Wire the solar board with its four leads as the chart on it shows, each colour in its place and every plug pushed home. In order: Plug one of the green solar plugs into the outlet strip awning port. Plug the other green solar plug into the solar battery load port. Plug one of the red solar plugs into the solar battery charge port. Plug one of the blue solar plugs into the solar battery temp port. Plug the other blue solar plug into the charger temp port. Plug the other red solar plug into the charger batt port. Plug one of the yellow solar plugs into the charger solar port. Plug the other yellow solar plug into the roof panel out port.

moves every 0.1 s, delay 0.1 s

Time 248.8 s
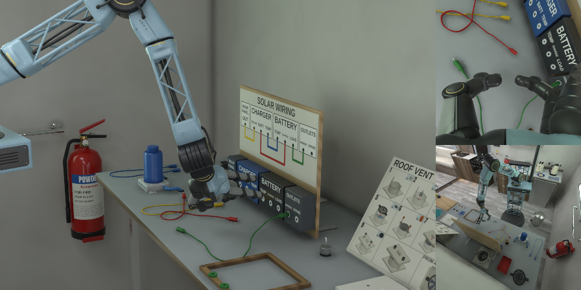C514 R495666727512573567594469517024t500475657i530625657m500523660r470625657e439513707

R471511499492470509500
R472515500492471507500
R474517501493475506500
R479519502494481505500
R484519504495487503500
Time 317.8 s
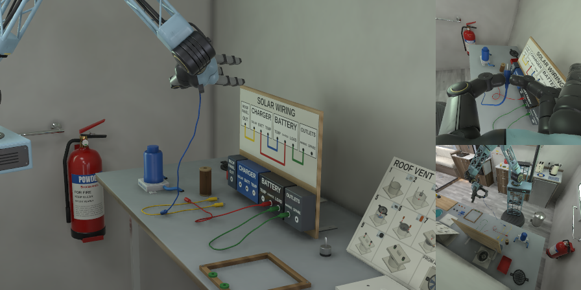C514 R486573724501539592597479508006t500482659i530621660m500512660r470616664e401472686

R526507468503504499500
R526522470504512497500
R523536476506520494500
R515545490507525492500e512509487
R507549501506527491500e508507487
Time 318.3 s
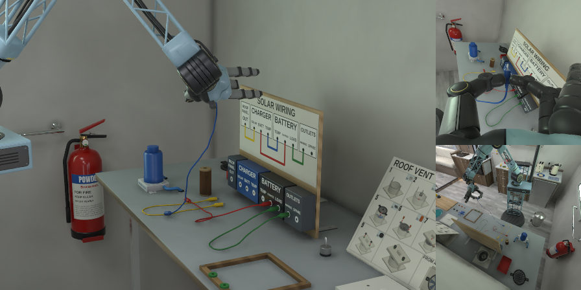C514 R499583711521532592596474487006t500482659i530621660m500512660r470616665e410479679

R502548508504527491500e508507492
R500546510502525491500
R501544511500524492500
R502544514498523494500
R503542517496522495500
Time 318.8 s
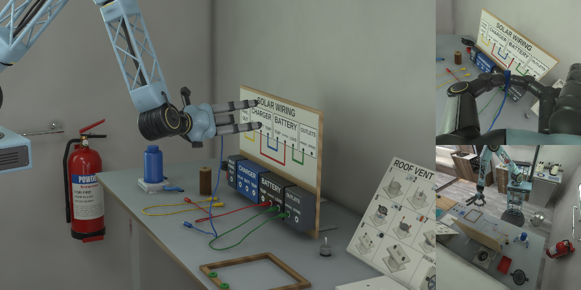C514 R501607714562520576576462448006t500482659i530621660m500512660r470616665e419486679

R503542521493521497500
R505541525491520500500
R506539530490518503500
R507537531489518504500
R507537532488517506500
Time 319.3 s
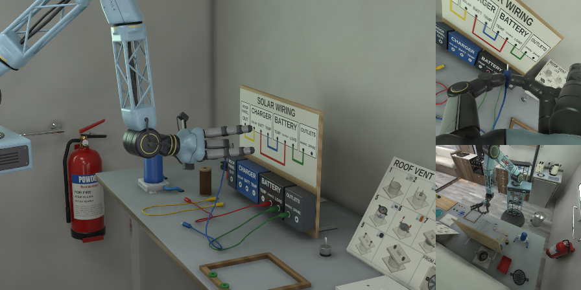C514 R505627725583527548555453431006t500482659i530621660m500512660r470616665e428495696

R507536532488517506500
R507535532489517507500
R507535532490518508500
R508535532490517509500
R509534532490516510500
